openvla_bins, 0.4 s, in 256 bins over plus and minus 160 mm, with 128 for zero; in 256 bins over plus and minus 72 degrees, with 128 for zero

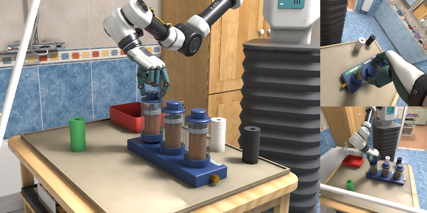R -23 -42 1134, -1 97 26, 91 11 -39, 39, tips 13 19 124, 24 73 125, 7 73 126, -10 40 64, -21 40 58. Base. Camera 1244, 0 -97 -25

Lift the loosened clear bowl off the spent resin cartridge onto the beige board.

128 129 128 128 165 138 83 130 133 129 128 119 129 127 119 129 128 129 129 128 128 128 128 128 128
